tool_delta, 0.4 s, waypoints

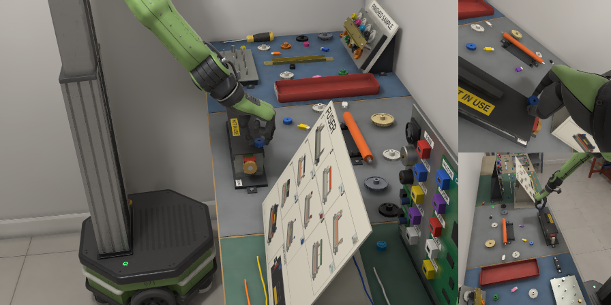R 28 744 1231, 0 100 0, 100 0 7, 9, tips 15 30 124, 15 65 125, 7 44 64, -10 42 56. Base. Camera 843, -3 53 85, 100 6 0

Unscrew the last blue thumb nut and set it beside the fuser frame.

R499499486500500500491t501512497i502486496m500501499r500501499 B500500500
